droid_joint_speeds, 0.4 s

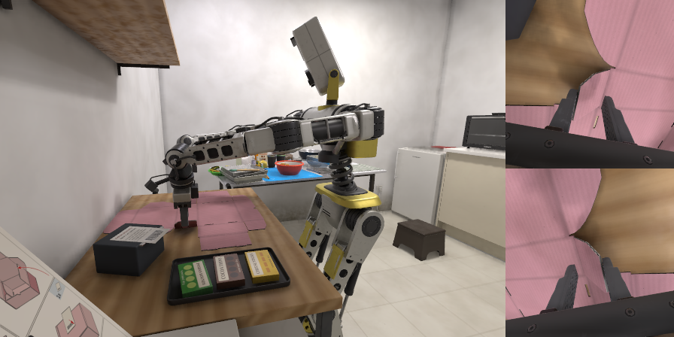R joints 75 21 -74 44 86 -82 21, 603 -174 903, 1 25 -97, -1 -97 -25, 36. L joints 84 14 -99 38 109 -74 20, 607 129 902, -1 -25 -97, -1 -97 25, 36. Torso joints 435. Base. Camera 574 879 1202, -24 -95 -20, -97 24 0

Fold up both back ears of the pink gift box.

[0.11, -0.15, -0.09, 0.04, 0.05, -0.02, 0.21, 0.68, 0.10, -0.20, -0.07, -0.05, 0.08, -0.02, 0.15, 0.68, 0.000, 0.000, 0.000, 0.000]
